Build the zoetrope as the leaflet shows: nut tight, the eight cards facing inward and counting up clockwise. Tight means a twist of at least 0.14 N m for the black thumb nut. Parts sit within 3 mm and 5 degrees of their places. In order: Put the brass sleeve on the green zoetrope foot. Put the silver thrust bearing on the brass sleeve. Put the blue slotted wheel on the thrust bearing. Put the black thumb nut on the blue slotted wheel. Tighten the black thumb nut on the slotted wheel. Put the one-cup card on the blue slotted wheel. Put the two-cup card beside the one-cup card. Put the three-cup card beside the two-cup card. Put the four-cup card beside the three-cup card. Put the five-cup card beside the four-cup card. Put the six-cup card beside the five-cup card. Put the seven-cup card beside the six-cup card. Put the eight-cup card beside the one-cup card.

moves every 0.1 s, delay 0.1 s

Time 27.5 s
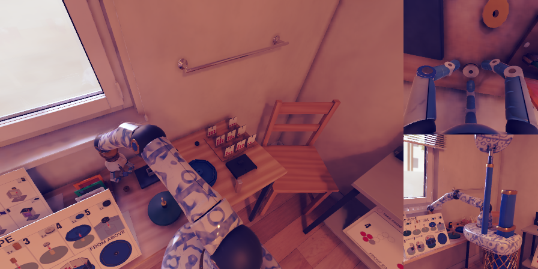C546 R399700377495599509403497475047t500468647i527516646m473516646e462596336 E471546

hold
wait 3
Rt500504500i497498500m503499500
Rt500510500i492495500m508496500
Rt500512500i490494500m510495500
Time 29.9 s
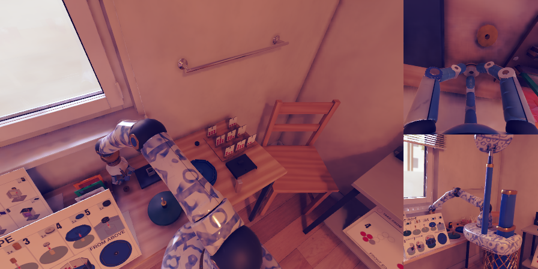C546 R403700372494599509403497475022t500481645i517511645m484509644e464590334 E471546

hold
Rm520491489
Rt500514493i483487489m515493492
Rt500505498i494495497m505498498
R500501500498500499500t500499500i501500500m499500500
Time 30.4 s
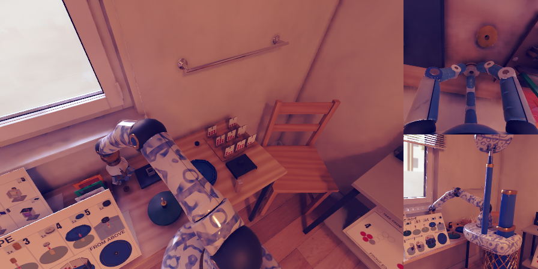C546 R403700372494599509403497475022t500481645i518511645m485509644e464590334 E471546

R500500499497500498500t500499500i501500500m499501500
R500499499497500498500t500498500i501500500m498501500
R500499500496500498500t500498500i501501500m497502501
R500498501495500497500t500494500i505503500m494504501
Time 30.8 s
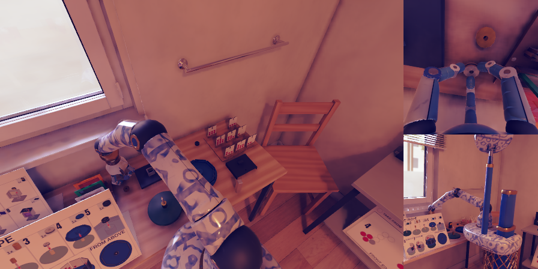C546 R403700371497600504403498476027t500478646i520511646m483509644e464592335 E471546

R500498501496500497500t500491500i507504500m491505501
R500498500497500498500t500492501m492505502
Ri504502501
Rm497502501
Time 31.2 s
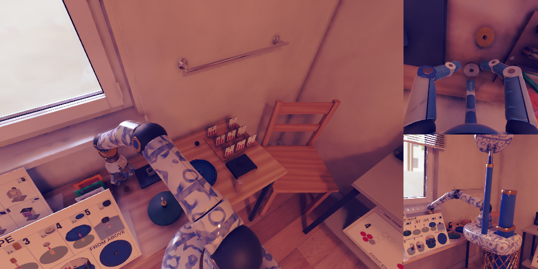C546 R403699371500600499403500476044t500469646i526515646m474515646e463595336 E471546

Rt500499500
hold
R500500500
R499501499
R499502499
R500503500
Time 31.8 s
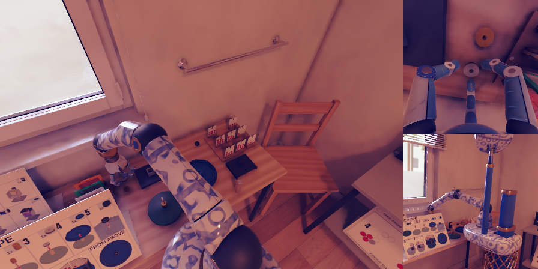C546 R403700371500600500403500476047t500468646i527516647m473516647e463596336 E471546

R500503500
R500502500
R500502500
R500503500
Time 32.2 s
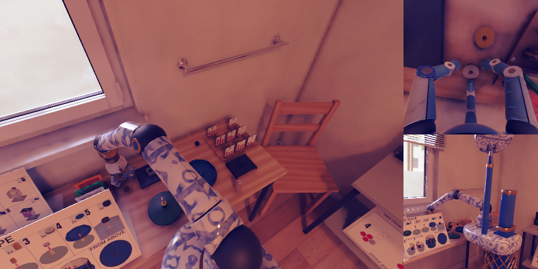C546 R403701371500600500403500476047t500468646i527516647m473516646e463596336 E471546

R500503500
R500500500m499501500
Ri500501500
hold
hold
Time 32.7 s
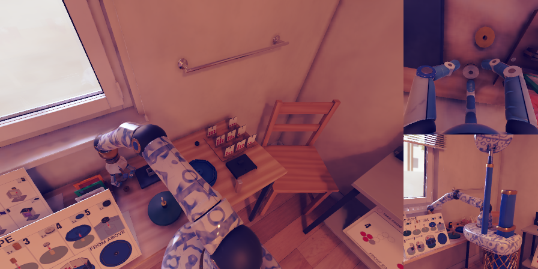C546 R403701371500600500403500476047t500468646i527516647m473516646e463597336 E471546

hold
Rm499501501
Rt500505500i495497500m504498501
Rt500511500i490494500m509495500
Rt500511500i490494500m510494500
Rt500502500i497498499m504498499
Rt500508497i488493495m512493495
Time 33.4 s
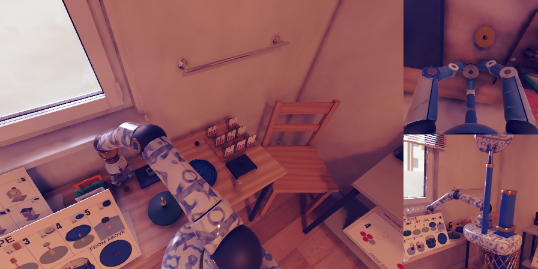C546 R403701371500600500403500476029t500478647i519511647m480511647e463596336 E471546

Rt500516492i480488488m520488488
Rt500521490i474485484m526485485
Rm524487485
Rm524488486
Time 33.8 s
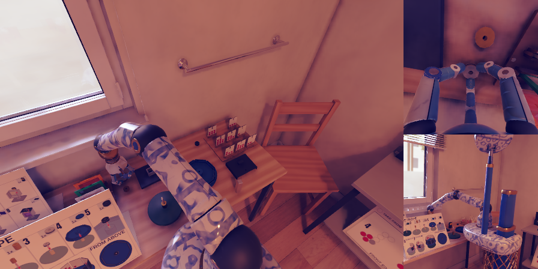C546 R403701371500600500403500476024t500480646i518510646m483509645e463597336 E471546

hold
hold
R501491500
R501480499502500501500
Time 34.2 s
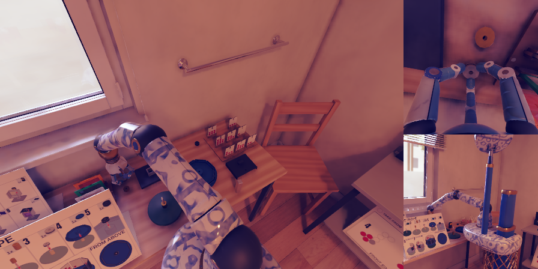C546 R403701371500600499403500476024t500480645i518510646m483509645e463596336 E471546

R502468497507500505500
R504459495513500508500
R508450491519500512500
R514446487520500514500
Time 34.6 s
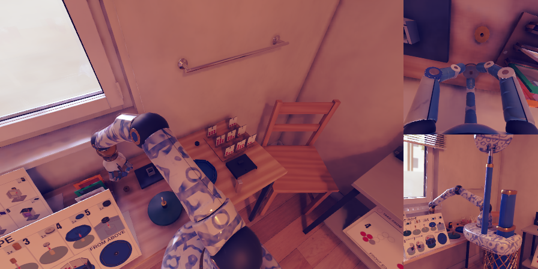C546 R404686370491599514403495475024t500480645i518510646m483509645e469572327 E471546

R526450480512501510500
R536461476503501504500
R545478473497501502500
R552493469494501502500
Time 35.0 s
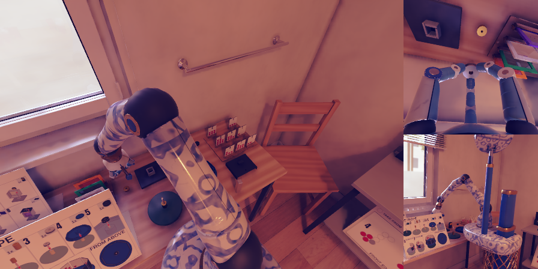C546 R415666362478593529404485475024t500480645i518510646m483509645e482550312 E471546

R554500467493501501500
R552501467494501500500
R548501469495502498500
R544501472495503496500
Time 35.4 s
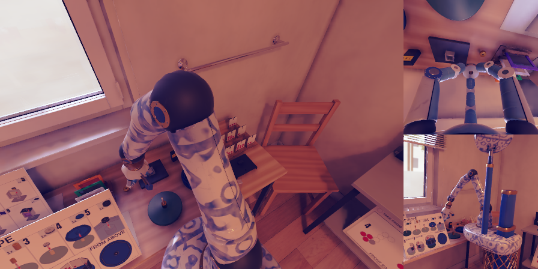C546 R438665348476594523404481478024t500480645i518510646m483509645e496540304 E471546

R537501477491503490500
R531502481486502485500
R525505485485502485500
R519508488487502488500i475486484m524489487
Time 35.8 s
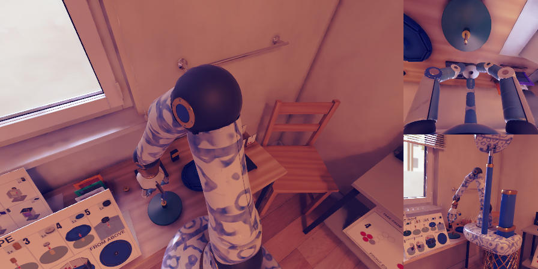C546 R454666338490599510402492484024t500480645i518510646m483509645e501539305 E471546

R512512491491501492500
R506515495
R502513498
R501508500499500499500
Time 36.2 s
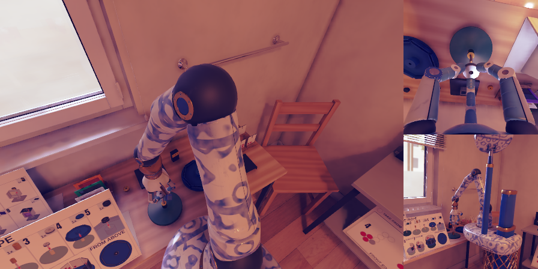C546 R459671334499600501401500486024t500480645i518510646m483510645e499542310 E471546

R500504500
R500501500500500500500
hold
hold
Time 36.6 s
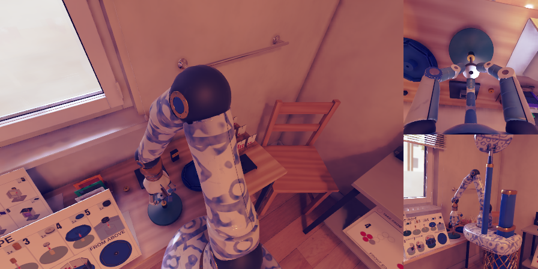C546 R459673334500600500401500486024t500480645i518510646m483510645e498543311 E471546

hold
R498501501
R497502501
R498504501
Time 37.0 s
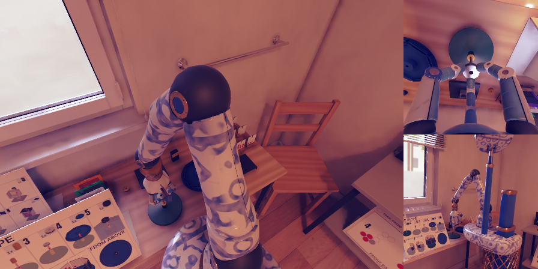C546 R458673335500600500401500486024t500480645i518510646m483510645e498543312 E471546

R500505500
R500505500
R500505500
R500505500
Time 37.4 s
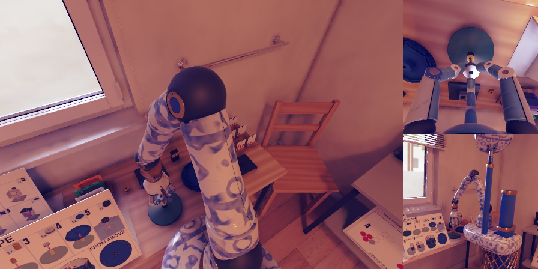C546 R458676335500600500401500486024t500480645i518510646m483510645e496544313 E471546

R501506500
R500506500
R500505500
R500505500
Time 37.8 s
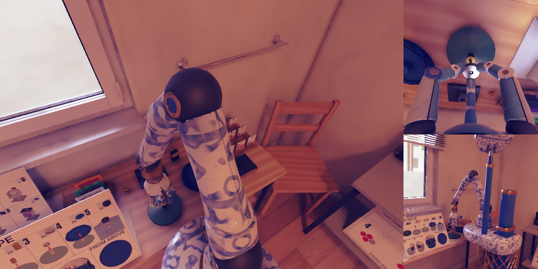C546 R458678335500600500401500486024t500480645i518510646m483510645e495546315 E471546

R500499500
R500499500t501518491m524489485
hold
hold
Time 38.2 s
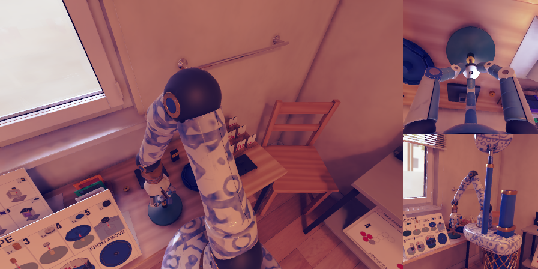C546 R458678335500600500401500486024t500480645i518510646m483510645e495546315 E471546

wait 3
R501500499
R501501497
R502501498
R502501500
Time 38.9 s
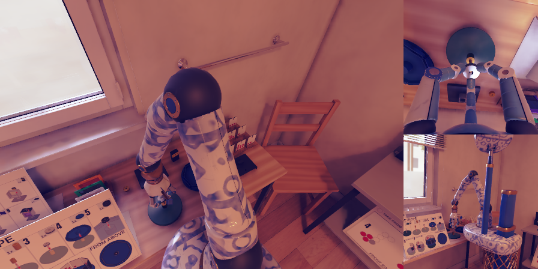C546 R458678334500600500401500486024t500481645i518510646m483510645e495545314 E471546

R502501502
R501501503
R499501503
R498500502
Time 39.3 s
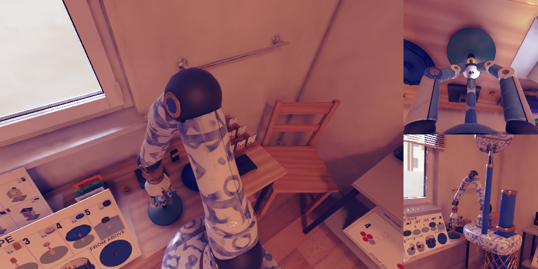C546 R459678335500600500401500486024t500481645i519510646m484511645e495546315 E471546

R497500501t501517491i473487483m523488486
R497500500
R497500499
R498501498
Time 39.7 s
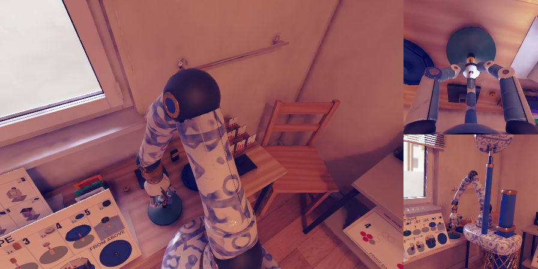C546 R458679335500600500401500486024t500480645i519510646m484510645e494546315 E471546

R499501497
R501501497
R501501499
R500501501
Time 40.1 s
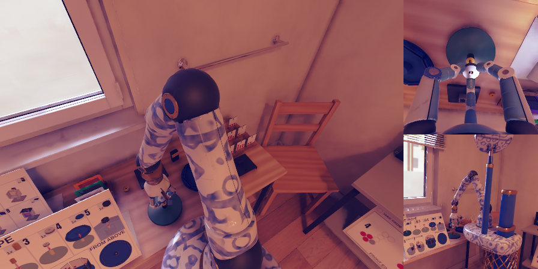C546 R458679334500600500401500486024t500480645i518510645m483510645e494546315 E471546

hold
Rt501515493i476489486m520491489
Rt501515493m520491490
Rt501515493
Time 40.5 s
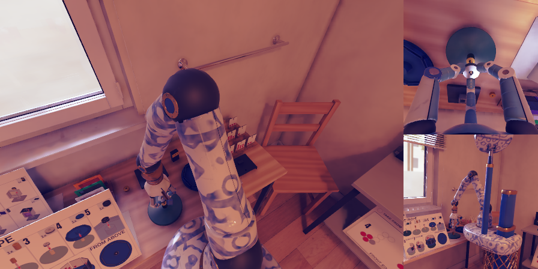C546 R458679335500600500401500486024t500480645i518510645m483510645e494546315 E471546

Rt501515493i476488486
R500505500
R500513500
R500518500
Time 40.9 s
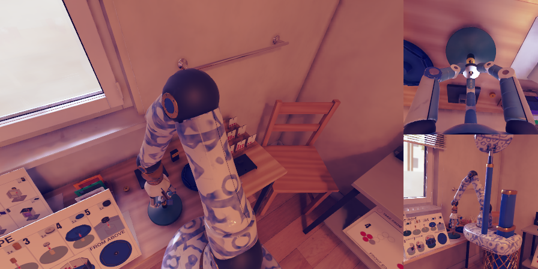C546 R458681335500600500401500486024t500480645i518511645m483510646e492548317 E471546

R500518500t501515493i475487485m522490488
R500513500t501516492i474486483m523489486
R500508500t501517492i473486483m524489486
R500504500t501517492
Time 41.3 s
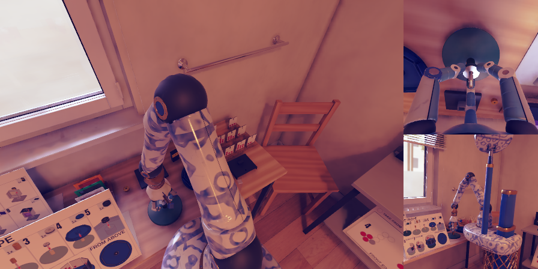C546 R458688335500600500401500486024t500480645i518511645m483510645e488551320 E471546

Rt501517492
hold
hold
R500500500t501511496i483491491m515493493
R500500500500499500500t500502499i497498499m503499499
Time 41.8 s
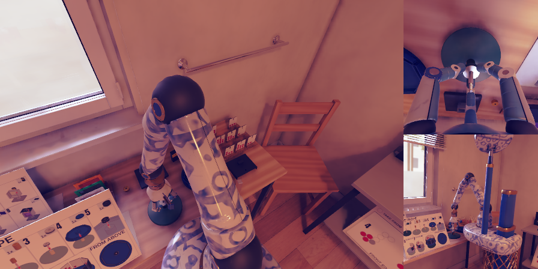C546 R458689335500600500401500486024t500480645i518511645m483510645e488551320 E471546

Rt500499500i501500500m499500500
R500500500500501500500t500499500i501501500m499501500
Rt500498500i501501500m499501500
R500499500t500498500i501501500m498501500
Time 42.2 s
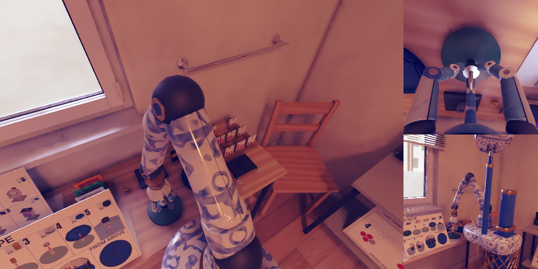C546 R458689335500600500401500486029t500478646i520512646m481511646e488551320 E471546

R500492500t500492500i507504500m493504500
R500483500t500488500i510506500m489506500
R500472500i509505500
R502464502501500501500t500494500
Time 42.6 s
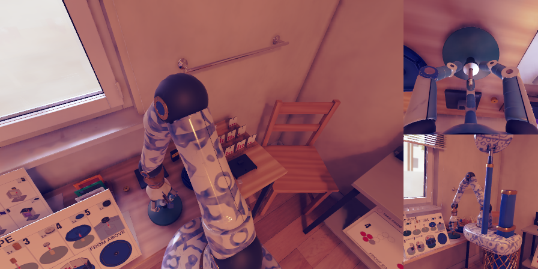C546 R458683335500600500401500486046t500468646i527516646m473515646e493547316 E471546

R511460508504504504500i503501500
R521462517508509507500t500499501
R533477527513515510500
R542494535516519512500
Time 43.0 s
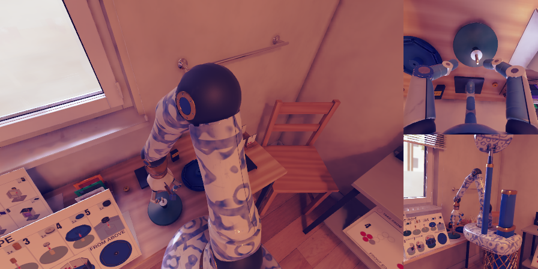C546 R464667341493599510400493495055t500465647i531518646m469517646e505538303 E471546

R544502540512519508500
R542502541505519503500
R542503543500518499500
R541505543498517498500
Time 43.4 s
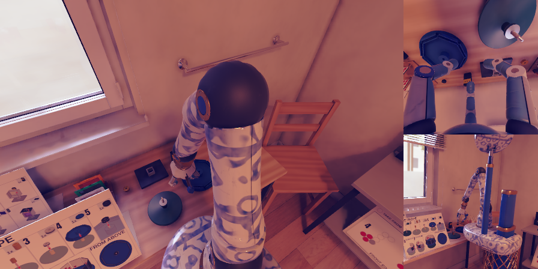C546 R483668358489596526404483522055t500464647i531518646m469517646e511538306 E471546

R534514536496514498500
R525525527496510498500
R515530517497505499500
R507528508498502499500
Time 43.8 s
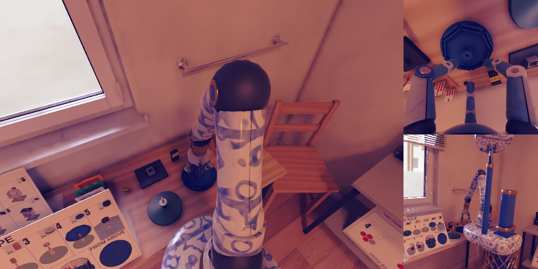C546 R496675372495598521409487539055t500464647i531518646m469517646e514546320 E471546

R503521503
R500513501
R500506500
hold
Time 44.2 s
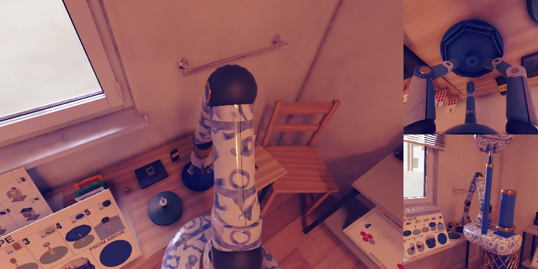C546 R497683373496598520409488540055t500464647i531518646m469517646e511549325 E471546

hold
hold
R498506505496500500500
R496513510491500499500
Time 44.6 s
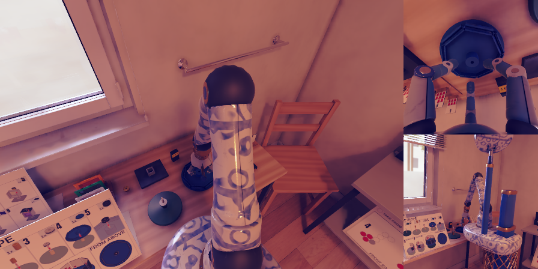C546 R497685374496598518409489541055t500464647i531518646m469517646e512551327 E471546

R496521512487500497500
R497525509486500497500
R498524505490500498500
R500520502
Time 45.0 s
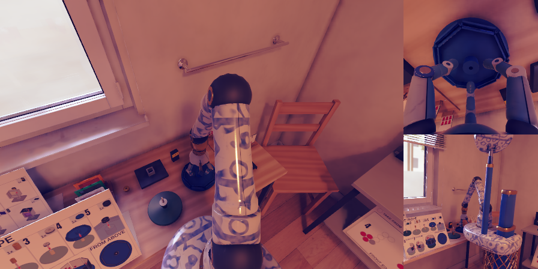C546 R496695377500600500409500542055t500464647i531518646m469517646e514562339 E471546

R500514500
R500509500
hold
hold
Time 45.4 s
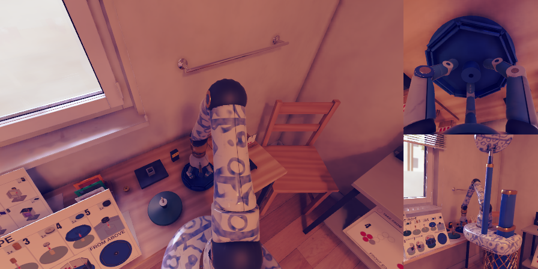C546 R496699377500600500409500542055t500464647i531518646m469517646e513565341 E471546

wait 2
Rt500504500i498499501m502499501
Rt500509500i493497501m507497501
Rt500513499i490495500m510495500
Rt500511500i489494500m511494500
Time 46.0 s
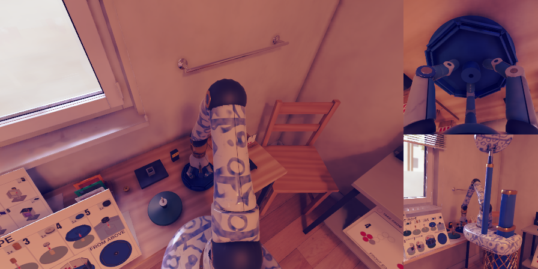C546 R496699377500600500409500542046t500471647i527516647m473516647e513565341 E471546

Rt500505500i495497500m505497500
Rt500499500i495497500m504497500
Rt500506497i492495496m507496496
Rt500513494i485491492m515491492
Rt500517493i482489490m518490490
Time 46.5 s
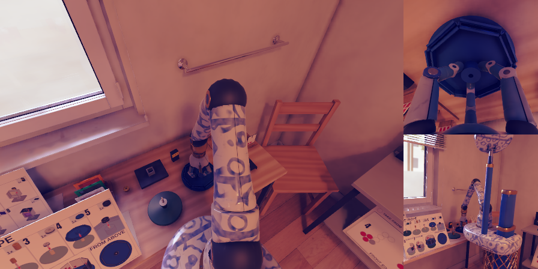C546 R496699377500600500409500542030t500477646i520512647m480511646e513565341 E471546

Rt500514494i485491492m514492492
Rt500513495m514492493
Ri486490492m514491493
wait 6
R500491500
R500483500
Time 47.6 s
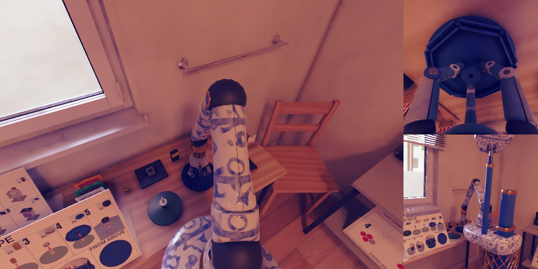C546 R496698377500600500409500542029t500478646i520512646m481511646e513564340 E471546

R500473499501500500500i487490493m513491494
R500464499503500501500t500513494i486489492m514490493
R501455496510498503500t500515493i483488491m516489491
R502448494516494504500t500517492i481487489m518488490
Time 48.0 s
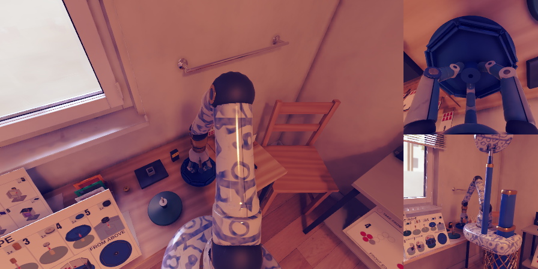C546 R496683377498600507409495540029t500478646i520512646m481511646e516553330 E471546

R501445492514486505500t500518492
R498448491509479504500
R493464485503475502500
R485482478498475500500t500517492
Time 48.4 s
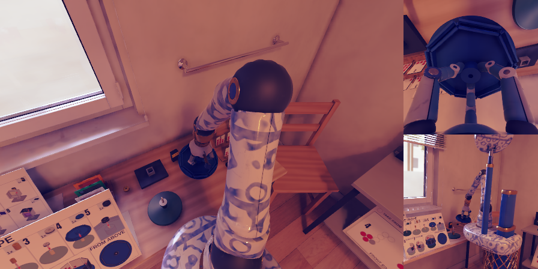C546 R494662372489597521402486513028t500478646i520512646m481511646e523540310 E471546

R483494477497479499500
R485499479498483499500
R489501484499489500500
R493500490499494500500
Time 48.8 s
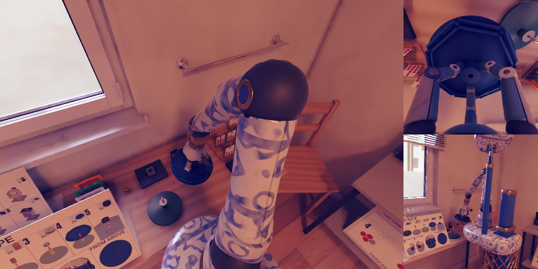C546 R488661363486598515402488488028t500478646i520512646m481511646e524539306 E471546

R496500495500497500500
hold
hold
Ri482486489m517487490
R499499499
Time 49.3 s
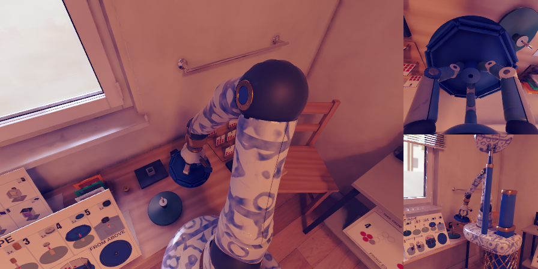C546 R487661362485598515402488485028t500478646i520511646m481511646e523538306 E471546

R495500495499499500500
R489501489499499499500
R481502482498499497500
R475502476497500496500
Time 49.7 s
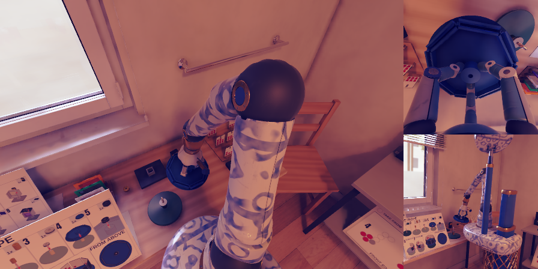C546 R482662357487598513402489484028t500478646i520511646m481511646e520538305 E471546

R471503474495501495500
R470504472495501495500
R470506473495502495500
R471507473495501495500
